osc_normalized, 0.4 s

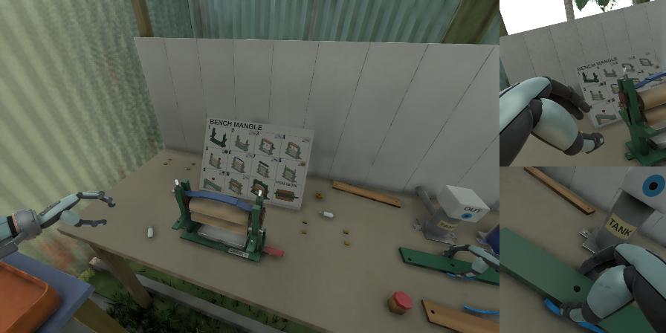R 373 -636 15, 12 32 -94, 94 -34 0, 43, tips 13 13 104, 18 68 105, 3 68 105. L 482 328 200, 22 -69 -68, -83 23 -50, 31, tips 13 -18 104, 18 -61 105, 3 -61 105. Base. Camera 131 -8 578, 81 -7 -58, -8 -100 1

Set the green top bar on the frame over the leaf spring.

[0.028, 0.056, 0.157, -0.001, 0.003, -0.013, 0.31, 0.000, 0.000, 0.000, 0.000, 0.000, 0.000, 0.000, 0.000, 0.000, 0.001, -0.002, 0.000, 0.000, 0.000, 0.000, 0.23, 0.000, 0.000, 0.000, 0.000, 0.000, 0.000, 0.000, 0.000, 0.000, 0.000, 0.000, 0.000]
